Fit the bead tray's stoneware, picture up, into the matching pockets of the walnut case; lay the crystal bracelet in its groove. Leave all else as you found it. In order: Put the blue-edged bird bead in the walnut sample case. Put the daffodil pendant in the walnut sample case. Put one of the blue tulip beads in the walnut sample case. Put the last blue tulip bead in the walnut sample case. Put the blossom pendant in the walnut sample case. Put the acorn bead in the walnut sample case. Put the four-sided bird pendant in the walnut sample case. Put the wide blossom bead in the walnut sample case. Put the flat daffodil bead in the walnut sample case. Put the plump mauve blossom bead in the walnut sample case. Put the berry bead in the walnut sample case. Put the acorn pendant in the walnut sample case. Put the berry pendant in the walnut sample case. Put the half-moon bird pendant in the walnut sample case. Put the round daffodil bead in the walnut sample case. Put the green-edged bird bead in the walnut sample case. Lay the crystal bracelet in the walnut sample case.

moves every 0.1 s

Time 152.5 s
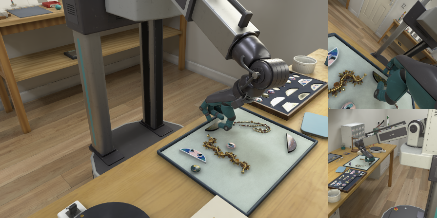C532 R537617414498600502432497573009t517528604i518568605m507536586r491531578l482532570e549559415

R502503503
R501504502
R500505500
R500506499
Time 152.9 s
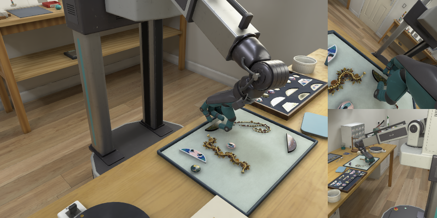C532 R537619415498600502431497572009t517528604i518568605m507536586r491531578l482532570e549560416

R500506499
R500505500
R500503500
R500501499
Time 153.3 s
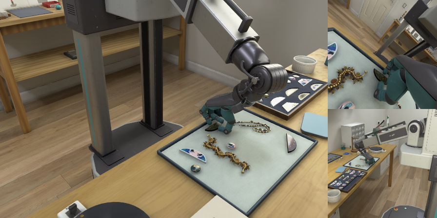C532 R537621415498600502431497572009t517528604i518568605m507536586r491531578l482532570e549562416

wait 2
Rt500503500i500498500
Rt500505500i500495500
hold
Ri500495499
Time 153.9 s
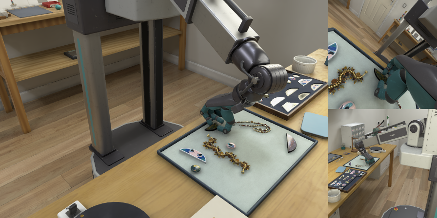C532 R537621415498600502431497572004t517531604i518565605m507536586r491531578l482532570e549562416

Rt500499499i500499499
Rt501501498i501497498m500499498r500500497l500500499
Rt501504497i501494497m500498496r500499496l501499496
Rm500498496r500499496
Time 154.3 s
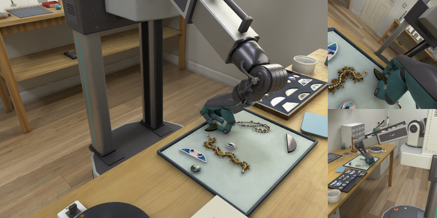C532 R537621415498600502431497572003t518531603i518563604m507535585r491531577l482532568e549562416

Rt500507498i501493498m500498496r500499496l502500496
Rm500498496r500499496l502500496
Ri501495498m500498496r500499496l501500496
Rm500499496r500499496l501499496
